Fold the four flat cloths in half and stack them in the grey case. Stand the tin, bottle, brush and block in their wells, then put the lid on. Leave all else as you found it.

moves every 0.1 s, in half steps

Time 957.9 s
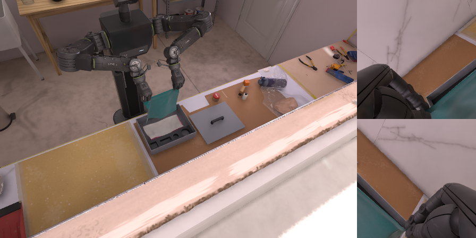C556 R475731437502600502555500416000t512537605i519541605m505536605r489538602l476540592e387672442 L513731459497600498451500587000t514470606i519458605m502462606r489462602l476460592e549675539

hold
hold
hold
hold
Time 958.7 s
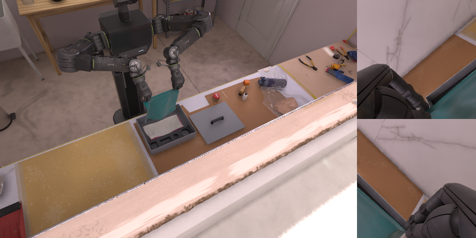C556 R475731437502600502555500416000t512537605i519541605m505536605r489538602l476540592e387672442 L512731459497600498451500587000t514470606i519458605m502462606r489462602l476460592e549675539

hold
hold
hold
hold
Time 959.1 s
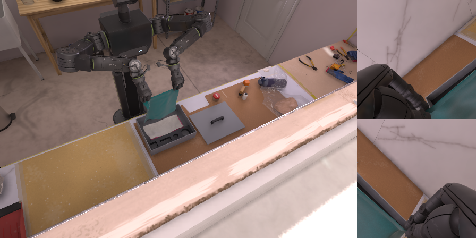C556 R475731437502600502555500416000t512537605i519541605m505536605r489538602l476540592e387672442 L512731459497600498451500587000t514470606i519458605m502462606r489462602l476460592e549675539

hold
hold
hold
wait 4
R500502504 L498502503
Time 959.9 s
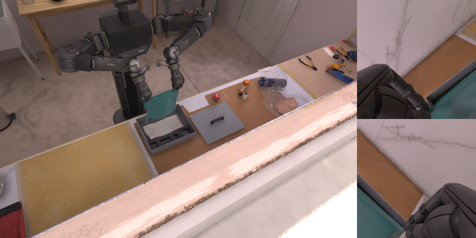C556 R475731437502600502555500416000t512537605i519541605m505536605r489538602l476540592e387672442 L512731459497600498451500587000t514470606i519458605m502462606r489462602l476460592e549675539

R498504508500502500500 L500506504500502500500
R497508510 L500510504
R496512511500504500500 L500512507500504500500
R497514512500504500500 L500514507500506500500
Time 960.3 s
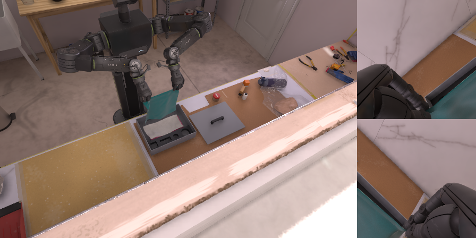C556 R475733438502600502554500416000t512537605i519541605m505536605r489538602l476540592e388673442 L512733459497600499452500588000t514470606i519458605m502462606r489462602l476460592e550675539

R496518514500506500500 L499518509
R496520514 L499522509500506500500
R496524514498506499500 L499526509500506500500
R494526513 L500528507500506500500
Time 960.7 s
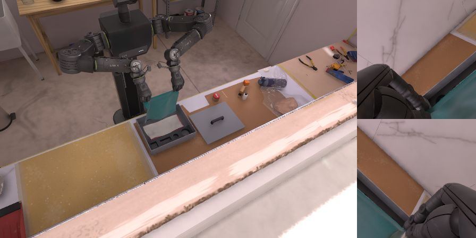C556 R474736440503600502551500414000t512537605i519541605m505536605r489538602l476540592e389674441 L512736460497600499455500589000t514470606i519458605m502462606r489462602l476460592e551678540

R494530513501504498500 L499532506
R496534511501504498500 L499534506498504499500
R498536508 L500536504
R498538503 L501536503
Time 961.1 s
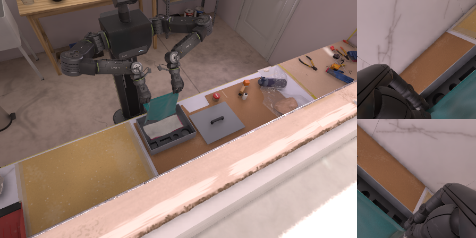C556 R474742441504600502549500413000t512537605i519541605m505536605r489538602l476540592e390677440 L512742461497600498457500590000t514470606i519458605m502462606r489462602l476460592e552681540

R499538502e512514496 L502538501e501516491
R501536498 L501536498
R500534496 L502534492
R504532489 L506532487
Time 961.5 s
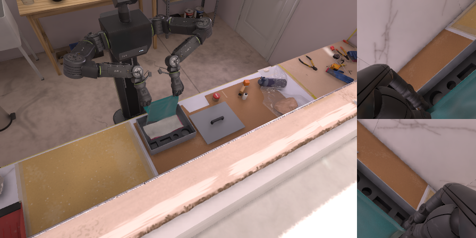C556 R474748441503600502549500413000t512537605i519541605m505536605r489538602l476540592e392679439 L513748460497600498458500591000t514470606i519458605m502462606r489462602l476460592e552683538

R509528482 L509528482
R511528478 L511526478
R510526476 L513524475
R511524474 L514524476
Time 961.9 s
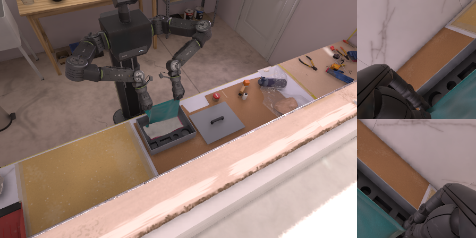C556 R476753437503600502549500413000t512537605i519541605m505536605r489538602l476540592e394682438 L515753456497600499458500591000t514470606i519458605m502462606r489462602l476460592e551686536

R511522474 L512522477
R513522475 L513522475
R513522475 L513522475
R513522475 L513522475
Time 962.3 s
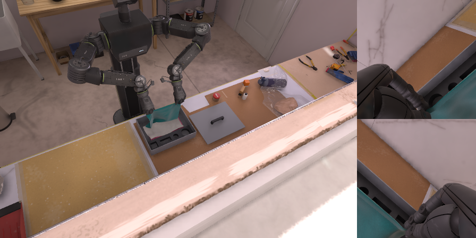C556 R478757433503600502549500413000t512537605i519541605m505536605r489538602l476540592e396685438 L517757452497600499458500591000t514470606i519458605m502462606r489462602l476460592e551689533

R511522474 L513522475e493510481
R513522475 L514522476
R511522474 L513522475
R513524475e517514499 L513522475
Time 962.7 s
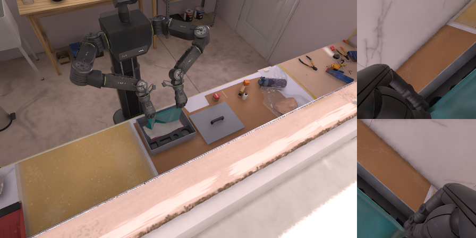C556 R481761428503600502549500413000t512537605i519541605m505536605r489538602l476540592e398688437 L519761448497600499458500591000t514470606i519458605m502462606r489462602l476460592e549691530

R513524475e519512500 L513522475
R512524472 L514524476
R511524474 L514524476
R510524476 L512524477
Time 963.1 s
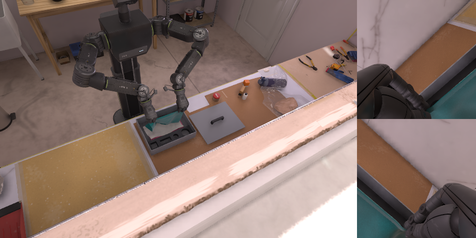C556 R483765423503600502549500413000t512537605i519541605m505536605r489538602l476540592e400690437 L522765443497600499458500591000t514470606i519458605m502462606r489462602l476460592e548694527

R511526478 L510526480
R509528482 L509528482
R508530484 L508530486
R506532487 L507532488
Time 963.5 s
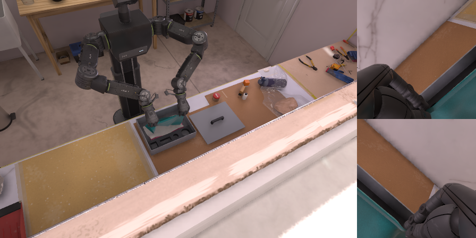C556 R485769420503600502549500413000t512537605i519541605m505536605r489538602l476540592e403694437 L523769440497600499458500591000t514470606i519458605m502462606r489462602l476460592e547697525

R504532489 L505532491e490516485
R501532494 L503532495
R501530498 L501528498500500500500
R499526502 L499524502
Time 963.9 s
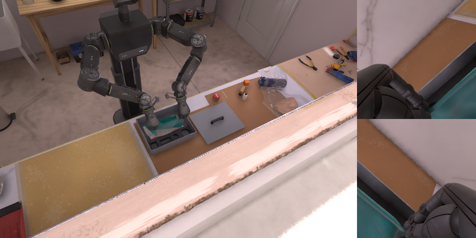C556 R486775418503600502549500413000t512537605i519541605m505536605r489538602l476540592e404697437 L524775438497600499458500591000t514470606i519458605m502462606r489462602l476460592e546700523

R497522505 L498522503
R496520507 L499520506
R496516507e509508501 L498516508
R497514505 L498512508
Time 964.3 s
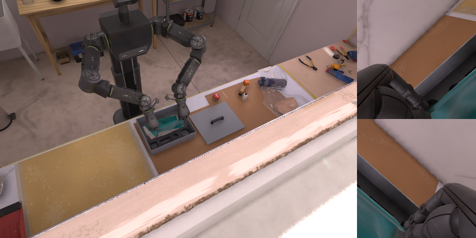C556 R486779419504600502549500413000t512537605i519541605m505536605r489538602l476540592e405700437 L524779438497600499458500591000t514470606i519458605m502462606r489462602l476460592e545702522

R497510505 L496510507
hold
L498502503
hold
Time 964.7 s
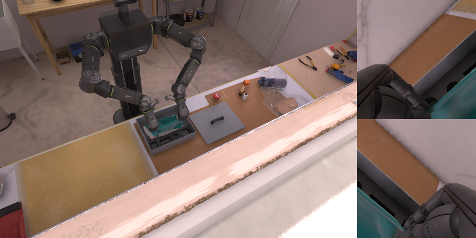C556 R485780419504600502549500413000t512537605i519541605m505536605r489538602l476540592e405700437 L524780439497600499458500591000t514470606i519458605m502462606r489462602l476460592e545702522

hold
R498494503 L499494502
R498486503 L499486502
R498478503 L498478503
R496470502499500502500 L498470503
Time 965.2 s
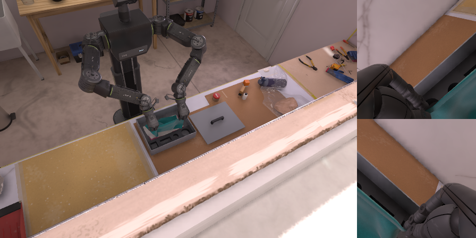C556 R485778419504600502549500413000t512537605i519541605m505536605r489538602l476540592e405699437 L524778439497600499457500591000t514470606i519458605m502462606r489462602l476460592e546702523

R495462504 L498462508
R494454506 L498454508
R495450509e492466502 L497450510
R494446510 L494448513e504468509
